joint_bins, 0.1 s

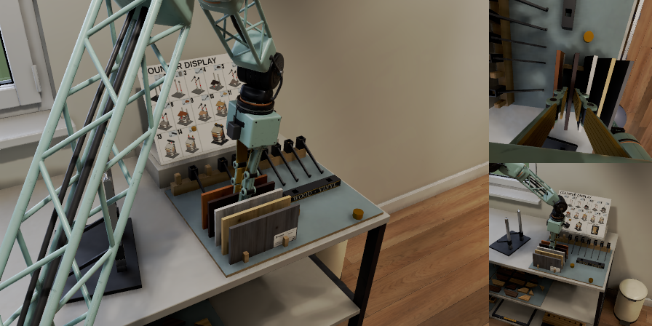R joints 52 38 97 5 50 34, 519 -589 119, 0 12 -99, -100 0 0, 18. Torso joints 43. Base. Camera -311 -94 809, 73 -44 -53, -50 -86 2

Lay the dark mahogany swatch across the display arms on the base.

128 128 128 128 128 128 0 128 128 128 128
